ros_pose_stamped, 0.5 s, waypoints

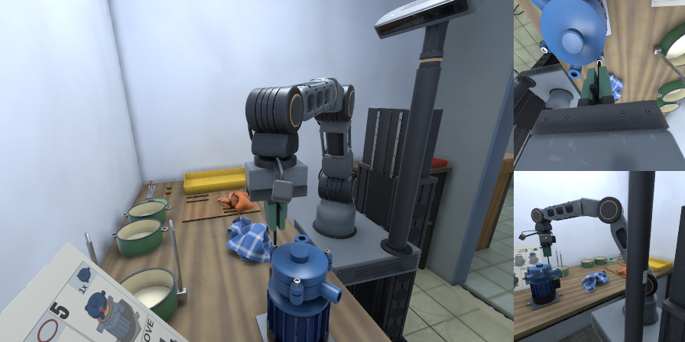R 398 330 239, 0 0 -100, 100 -3 0, 5. Base. Camera 510 679 445, -21 -93 -30, -97 23 -2
pose: {position: {x: 0.3985, y: 0.3295, z: 0.2389}, orientation: {x: -0.719, y: -0.695, z: -0.002, w: 0.000}}
gripper: {position: 0.0046}
base: {forward: 0.0000, left: 0.0000, turn_left: 0.000}

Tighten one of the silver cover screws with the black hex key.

pose: {position: {x: 0.3979, y: 0.3292, z: 0.2389}, orientation: {x: -0.977, y: -0.211, z: 0.004, w: -0.002}}
gripper: {position: 0.0019}
base: {forward: -0.0001, left: 0.0000, turn_left: 0.000}
